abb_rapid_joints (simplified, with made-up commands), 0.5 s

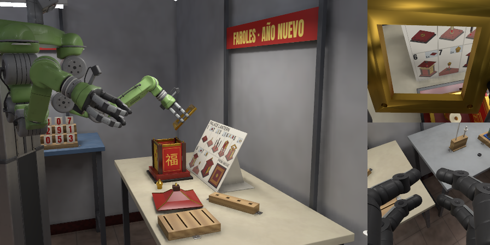R joints 45 -25 93 63 69 -99 88, 547 -447 436, 87 0 -50, 0 -100 0, 18, tips 18 -17 147, 18 17 146, -18 17 146, -18 -17 147. L joints 35 -20 77 65 42 -94 102, 565 463 300, 68 19 -71, 28 -96 0, 126, tips 18 83 141, 18 -84 140, -18 -84 140, -18 83 141. Torso joints 784. Base. Camera 874 -1351 576, -17 97 -17, 99 17 -2
T_ROB_R: MoveAbsJ [45.3,-24.8,92.7,63.4,69.0,-99.4,87.9], v10, fine, tool0;
T_ROB_R: g_MoveTo 17.5;
T_ROB_R: Set_thumb [18.4,-16.7,146.6];
T_ROB_R: Set_index [18.4,16.8,146.3];
T_ROB_R: Set_middle [-18.4,17.4,146.4];
T_ROB_R: Set_ring [-18.4,-17.0,146.6];
T_ROB_L: MoveAbsJ [34.7,-20.3,76.6,65.3,41.6,-94.0,102.2], v10, fine, tool0;
T_ROB_L: g_MoveTo 126.1;
T_ROB_L: Set_thumb [18.4,82.7,141.1];
T_ROB_L: Set_index [18.4,-83.8,140.4];
T_ROB_L: Set_middle [-18.4,-83.9,140.3];
T_ROB_L: Set_ring [-18.4,82.9,140.8];
Set_torso [783.7];
Set_base [0.0,0.0,0.0];

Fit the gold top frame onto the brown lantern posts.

T_ROB_R: MoveAbsJ [45.9,-23.9,92.3,62.5,69.5,-99.3,87.5], v100, fine, tool0;
T_ROB_R: g_MoveTo 17.6;
T_ROB_R: Set_thumb [18.4,-16.8,146.6];
T_ROB_R: Set_index [18.4,16.9,146.3];
T_ROB_R: Set_middle [-18.4,16.9,146.3];
T_ROB_R: Set_ring [-18.4,-16.7,146.5];
T_ROB_L: MoveAbsJ [34.0,-20.8,77.1,65.9,41.1,-94.2,102.8], v100, fine, tool0;
T_ROB_L: Set_thumb [18.4,48.7,150.1];
T_ROB_L: Set_index [18.4,-24.8,149.4];
T_ROB_L: Set_middle [-18.4,-24.9,149.3];
T_ROB_L: Set_ring [-18.4,25.8,149.1];
Set_base [3.4,-38.8,5.6];
